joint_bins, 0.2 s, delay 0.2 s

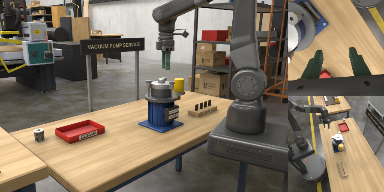R joints -3 14 97 0 69 142, 433 -46 344, 0 1 -100, -65 76 1, 46. Torso joints 474. Base. Camera -97 1036 514, 50 -83 -25, -86 -51 0

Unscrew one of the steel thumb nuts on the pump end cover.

148 140 124 128 119 154 107 128 128 128 128
